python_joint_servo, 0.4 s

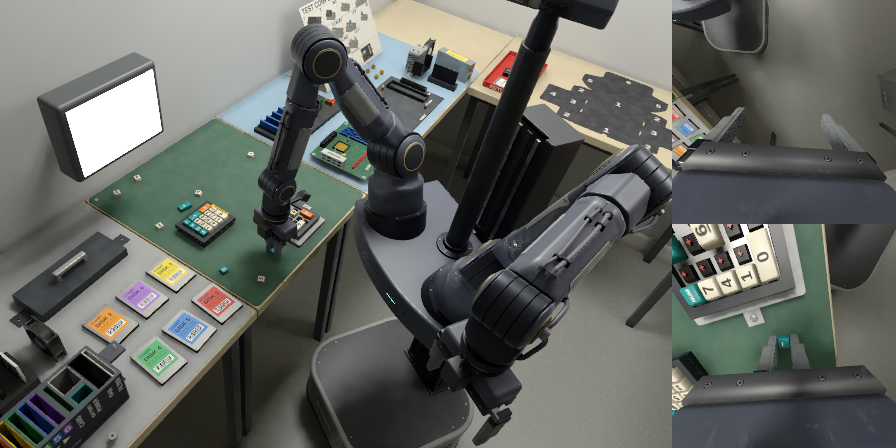R joints -14 40 -23 125 -19 16 -6, 360 -216 17, 1 0 -100, -36 93 0, 17. L joints 16 -5 -3 92 -19 87 -19, 327 412 357, 0 0 -100, 0 100 0, 110. Torso joints 549. Base. Camera 708 623 1054, -37 -60 -71, -90 42 11
right.servo_j([-0.245, 0.706, -0.399, 2.184, -0.339, 0.277, -0.111])
right.gripper.move(0.017)
left.servo_j([0.279, -0.089, -0.058, 1.601, -0.335, 1.514, -0.337])
left.gripper.move(0.110)
torso.move(0.549)
base.move(0.000, 0.000, 0.000)

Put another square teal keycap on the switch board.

right.servo_j([-0.219, 0.491, -0.415, 2.242, -0.386, 0.414, -0.208])
right.gripper.move(0.013)
